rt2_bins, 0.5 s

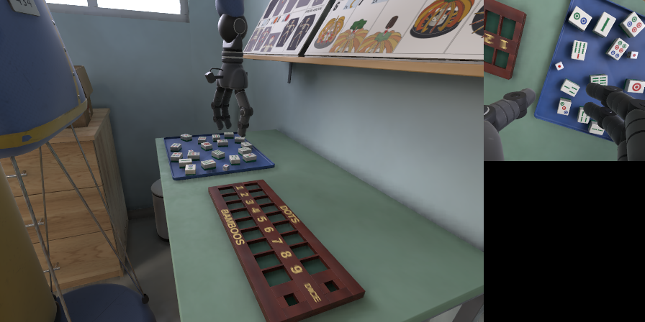R 572 50 942, 0 -1 -100, -37 93 -1, 69, tips 0 -52 177, 15 39 178, -15 39 178. Camera 406 -655 1141, 25 88 -40, 96 -26 3

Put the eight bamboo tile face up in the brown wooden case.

0 109 180 77 128 128 152 167 128 136 128 128 125 128 128 125 128
